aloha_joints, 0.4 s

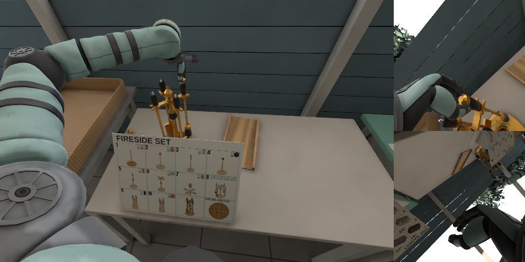R joints -19 65 9 112 -21 13 -14, 460 -437 318, 97 -26 -2, 26 97 -5, 16, tips 13 25 105, 20 54 105, 6 53 105. L joints 69 80 -62 93 85 -82 86, 566 417 337, -1 0 -100, -88 -47 1, 16, tips 13 -24 104, 20 -54 105, 5 -52 105. Torso joints 291. Base. Head 32 44. Camera 101 44 702, 56 38 -73, 53 -85 -4
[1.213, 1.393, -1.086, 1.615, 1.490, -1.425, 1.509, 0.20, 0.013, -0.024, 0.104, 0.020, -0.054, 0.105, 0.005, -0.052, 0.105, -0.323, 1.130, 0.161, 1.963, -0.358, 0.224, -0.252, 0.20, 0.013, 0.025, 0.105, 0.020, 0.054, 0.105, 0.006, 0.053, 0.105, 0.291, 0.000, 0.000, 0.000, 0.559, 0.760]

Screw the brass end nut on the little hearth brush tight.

[1.059, 1.411, -0.902, 1.415, 1.968, -1.112, 0.191, 0.02, 0.013, -0.042, 0.098, 0.019, -0.043, 0.101, 0.005, -0.043, 0.101, -0.323, 1.130, 0.161, 1.963, -0.358, 0.223, -0.251, 0.20, 0.013, 0.025, 0.105, 0.020, 0.054, 0.105, 0.006, 0.054, 0.105, 0.291, 0.000, 0.000, 0.001, 0.557, 0.760]
